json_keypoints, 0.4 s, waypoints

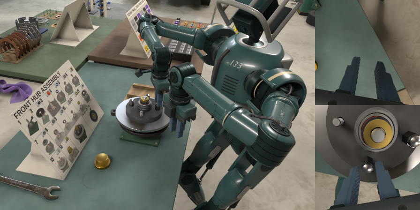R 339 -101 174, -1 0 -100, -5 -100 0, 26. L 369 169 244, -1 0 -100, -28 96 1, 25. Base. Camera 679 826 845, -28 -77 -57, -95 30 6
{"right": {"points": [339.4, -101.3, 293.9, 339.6, -78.4, 173.9, 337.5, -124.3, 174.0]}, "left": {"points": [369.5, 169.1, 363.7, 362.2, 191.0, 243.9, 375.0, 147.8, 243.6]}, "base": [0.0, 0.0, 0.000]}

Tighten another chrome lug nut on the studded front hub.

{"right": {"points": [339.6, -101.7, 293.8, 321.2, -86.3, 174.0, 356.1, -116.3, 173.7]}, "left": {"points": [369.4, 168.9, 363.5, 361.9, 190.9, 243.7, 375.1, 147.8, 243.4]}, "base": [-0.1, -0.2, 0.000]}
